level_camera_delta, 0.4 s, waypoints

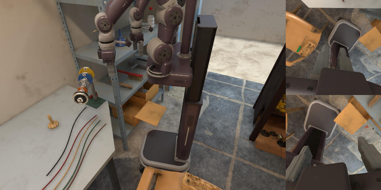R -46 460 1043, 0 100 0, -37 0 93, 94. L -156 406 688, 0 100 0, -7 0 100, 20. Base. Camera 1599, -2 62 78, 100 3 0

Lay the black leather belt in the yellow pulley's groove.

R500500500500500500500 L501500500500500500500 B522509453
